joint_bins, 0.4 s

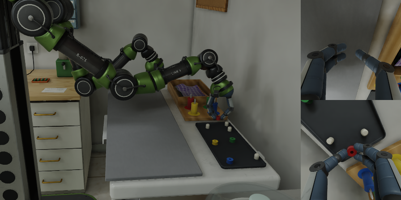R joints -7 44 67 -24 -78 -144, 760 -177 54, 0 0 -100, -86 50 0, 11, tips 0 -14 145, 12 15 147, -12 12 146. L joints -15 14 123 -10 -97 -169, 530 122 80, 0 0 -100, 100 1 0, 19, tips 0 18 145, 12 -17 146, -12 -17 146. Torso joints 548. Base. Camera 342 -1245 513, 12 93 -34, 99 -12 2

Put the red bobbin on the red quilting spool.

119 134 142 123 104 125 0 128 128 128 128 128 128 128 128 128 128 128 128 128 128 128 39 128 128 128 128 128 128 128 128 128 128 128 128 128
